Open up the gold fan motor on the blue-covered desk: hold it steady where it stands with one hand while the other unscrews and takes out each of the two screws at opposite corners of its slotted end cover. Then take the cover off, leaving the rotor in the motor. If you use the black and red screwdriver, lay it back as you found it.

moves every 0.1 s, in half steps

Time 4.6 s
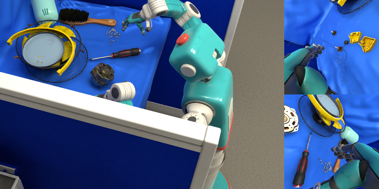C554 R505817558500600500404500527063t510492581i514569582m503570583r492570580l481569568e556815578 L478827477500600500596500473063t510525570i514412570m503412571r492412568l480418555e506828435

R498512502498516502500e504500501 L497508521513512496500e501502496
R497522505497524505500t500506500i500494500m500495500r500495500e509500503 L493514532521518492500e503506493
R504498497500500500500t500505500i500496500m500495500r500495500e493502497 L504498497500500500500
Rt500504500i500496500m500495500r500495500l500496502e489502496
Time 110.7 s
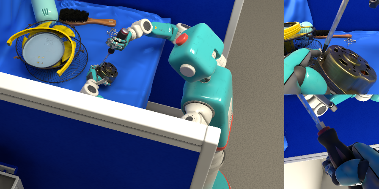C554 R483805533411460480516514402000t510532578i514532580m503525576r492531578l482531571e555839574 L477849531558561554555519419063t510518575i513431582m503428582r492431581l481434568e508842465

hold
R504502497498504500500l499498499
R504504499496506501500
R504506501496508503500
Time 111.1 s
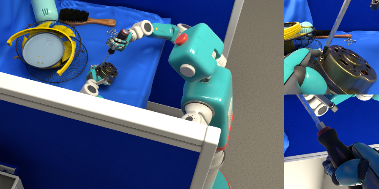C554 R483806534410460483513512402000t510532578i514532580m503525576r492531578l482531571e556839574 L477849531558561554555519419063t511519575i513431582m503428582r492432581l481434568e508842465

R504506501496508503500
hold
hold
hold
R500500498
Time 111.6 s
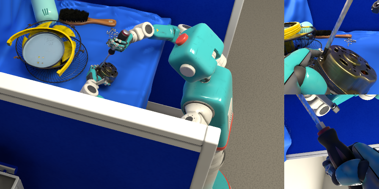C554 R483807534410459486510511401000t510532578i514532580m503525576r492531578l482531571e557840574 L477849531558561554555519419063t511519575i513431582m503428582r492432581l481434568e508842465

R499502496
R497504496
R497504494
R499502492506488501500
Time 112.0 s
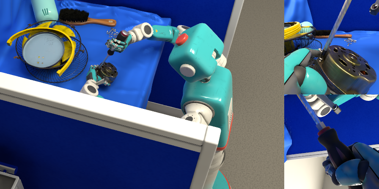C554 R482808534410459486510511401000t510532578i514532580m503525576r492531578l482531571e557841573 L477849531558561554555519419063t510519575i513431582m503428582r492432581l481434568e508842465

R502502489517472503500
R504502487527452506500
R506502485534438508500
R509504484539430512500
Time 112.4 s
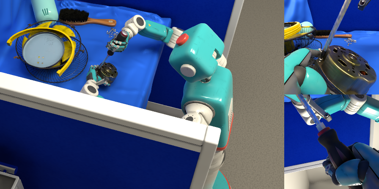C554 R483808531421461452539528412000t510532578i514532580m503525576r492531578l481531571e549840570 L477849531558561554555519419063t509519575i513431582m503428582r492432581l481434568e508842466

R511506484541426513500
R514506485540428511500 Li503509502m499509501
R514506487536434510500
R510502490523458506500 L506498499
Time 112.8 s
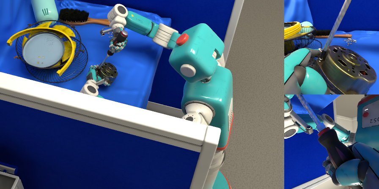C554 R486809528459476412571552453000t510532578i514532580m503525576r492531578l481531571e535827562 L477849531558561554555519419063t509519575i513431581m503428582r492432581l481434568e507842466

R507500495
R510496498
R512490500496504501500
R505488503481532497500 Lm501507501r499506501
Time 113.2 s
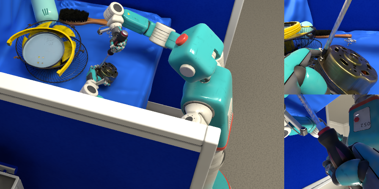C554 R487809527464478409573554458000t510532578i514532580m503525576r492531578l482531571e534825561 L477849531558561554555519419063t510519575i515432582m501430582r492432581l481434568e508842466

R495490507464564492500
R494494511456582489500 Lt499490505i500514503m502511502l501504502
R492494515453586488500 Lt499488505
R494496515456582489500
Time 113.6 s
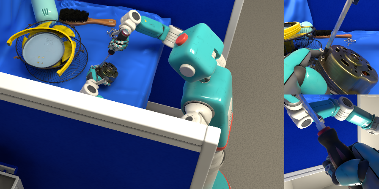C554 R484807531422462450541530414000t510532578i514532580m503525576r492531578l482531571e549838571 L477849531558561554555519419063t510519575i515432582m502431583r492432581l482436570e507842465

R496498513460570491500
R501496508475542496500
R502496502490516500500
hold
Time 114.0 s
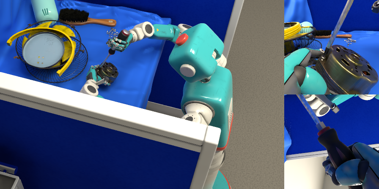C554 R483807534410459486510511401000t510532578i514532580m503525576r492531578l482531571e557840574 L477849531558561554555519419063t510518575i515432582m502431583r492432581l482438570e507842466

hold
R506500497501500504500
R508502497501500506500 Lt498488505i499514502m502511500
R505504495
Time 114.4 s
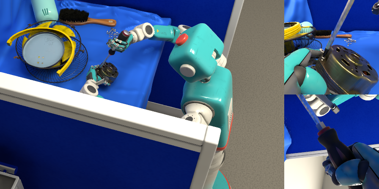C554 R483807534411457486510511401000t510532578i514532580m503525576r492531578l482531571e558841574 L477849531558561554555519419063t510518575i515432582m502431583r492433581l482438570e507842466

R499504496502498502500
R499502494509486503500
R503500491517472505500
R506500487528454507500 Lt501488506i499513503m503510501
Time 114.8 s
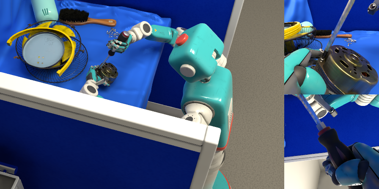C554 R483808533413457475519517403000t510532577i514532580m503525576r492531578l482531571e555842572 L477849531558561554555519419063t508519575i514433582m502431583r491433581l482438570e507842466

R508502485536440508500
R509504484540430509500
R512504486542426511500
R512506486540428511500 Lt503488505i499512502m501508500
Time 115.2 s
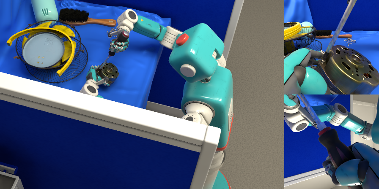C554 R485809529435463433554540426000t510532577i514532580m503525576r492531578l481531571e542835567 L477849531558561554555519419063t507518576i514433583m503432583r491434581l482438570e507842466

R512506488538436510500i498481487
R511502492523460506500 Lt504488505
R508498497
R510494498502498502500 Lt502485505i500510502m500505500r501499499
